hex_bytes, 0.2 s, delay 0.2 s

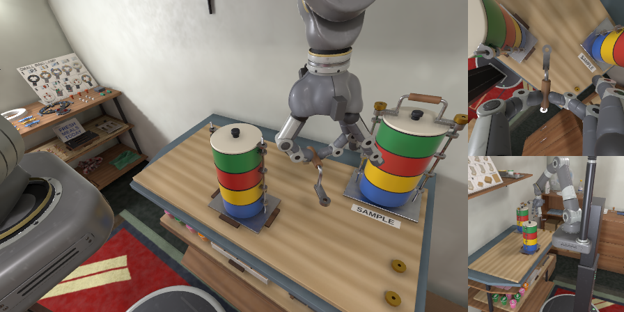R 132 298 350, 1 100 0, 100 -1 6, 8, tips 0 -17 158, 30 95 176, 0 14 160, -30 108 170. Base. Camera 582, -7 62 78, 99 11 0

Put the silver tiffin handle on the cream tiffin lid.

9996856A37FF7FF555FFF800800800800800800800800800800800800800800800
